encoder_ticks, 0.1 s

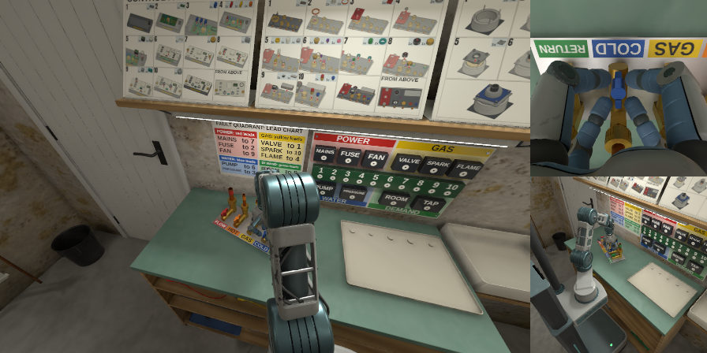R joints -57 36 23 108 0 48 -4, 503 270 63, 0 0 -100, 91 42 0, 30, tips 0 -25 157, 25 0 157, 0 25 157, -25 0 157. Torso joints 549. Base. Camera 25 180 735, 78 15 -61, 19 -98 0
1404,2457,2311,3282,2051,2596,1998,30,0,-25,157,25,0,157,0,25,157,-25,0,157,549,0,0,2048

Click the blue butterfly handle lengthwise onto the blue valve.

1404,2457,2304,3282,2052,2604,1998,31,0,-25,156,25,0,157,0,25,157,-25,0,157,550,0,0,2048
